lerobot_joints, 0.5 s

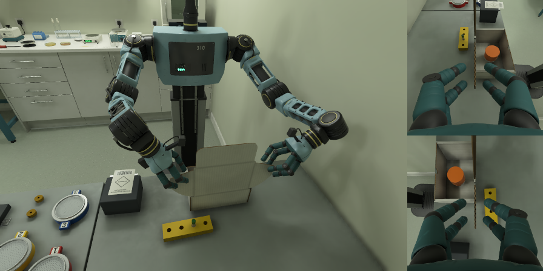R joints 65 11 -34 49 65 -96 20, 616 -89 993, -3 50 -87, 100 5 0, 29, tips 19 -23 131, 19 23 131, -19 23 131, -19 -23 131. L joints 52 23 -12 53 75 -100 9, 600 212 988, 4 -76 -65, -100 -5 -1, 30, tips 19 23 131, 19 -23 131, -19 -23 131, -19 23 131. Torso joints 730. Base. Camera 1041 -94 1469, -78 14 -60, 15 99 4
{"right_j1.pos": 65.4, "right_j2.pos": 10.9, "right_j3.pos": -33.8, "right_j4.pos": 49.0, "right_j5.pos": 65.4, "right_j6.pos": -96.3, "right_j7.pos": 20.2, "right_grip.pos": 26, "right_thumb_x.pos": 18.5, "right_thumb_y.pos": -22.5, "right_thumb_z.pos": 130.9, "right_index_x.pos": 18.6, "right_index_y.pos": 23.0, "right_index_z.pos": 131.2, "right_middle_x.pos": -18.6, "right_middle_y.pos": 22.5, "right_middle_z.pos": 131.0, "right_ring_x.pos": -18.6, "right_ring_y.pos": -22.6, "right_ring_z.pos": 131.0, "left_j1.pos": 52.2, "left_j2.pos": 23.4, "left_j3.pos": -11.9, "left_j4.pos": 53.2, "left_j5.pos": 74.8, "left_j6.pos": -100.3, "left_j7.pos": 8.7, "left_grip.pos": 27, "left_thumb_x.pos": 19.1, "left_thumb_y.pos": 23.2, "left_thumb_z.pos": 131.2, "left_index_x.pos": 18.6, "left_index_y.pos": -23.1, "left_index_z.pos": 130.9, "left_middle_x.pos": -18.6, "left_middle_y.pos": -22.6, "left_middle_z.pos": 130.9, "left_ring_x.pos": -18.6, "left_ring_y.pos": 22.6, "left_ring_z.pos": 131.1, "t1.pos": 730.1, "forward.pos": 0.0, "left.pos": 0.0, "turn_left.pos": 0.0}

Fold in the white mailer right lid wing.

{"right_j1.pos": 64.7, "right_j2.pos": 10.6, "right_j3.pos": -33.9, "right_j4.pos": 48.9, "right_j5.pos": 65.0, "right_j6.pos": -95.4, "right_j7.pos": 20.0, "right_grip.pos": 26, "right_thumb_x.pos": 18.5, "right_thumb_y.pos": -22.7, "right_thumb_z.pos": 131.0, "right_index_x.pos": 18.6, "right_index_y.pos": 23.5, "right_index_z.pos": 131.3, "right_middle_x.pos": -18.6, "right_middle_y.pos": 22.7, "right_middle_z.pos": 131.1, "right_ring_x.pos": -18.6, "right_ring_y.pos": -22.8, "right_ring_z.pos": 131.2, "left_j1.pos": 51.0, "left_j2.pos": 22.8, "left_j3.pos": -12.1, "left_j4.pos": 51.7, "left_j5.pos": 74.1, "left_j6.pos": -98.5, "left_j7.pos": 6.5, "left_grip.pos": 27, "left_thumb_x.pos": 19.0, "left_thumb_y.pos": 23.4, "left_thumb_z.pos": 131.3, "left_index_x.pos": 18.6, "left_index_y.pos": -22.7, "left_index_z.pos": 131.0, "left_middle_x.pos": -18.6, "left_middle_y.pos": -23.0, "left_middle_z.pos": 131.0, "left_ring_x.pos": -18.6, "left_ring_y.pos": 22.6, "left_ring_z.pos": 131.3, "t1.pos": 730.1, "forward.pos": -0.1, "left.pos": 0.0, "turn_left.pos": 0.0}
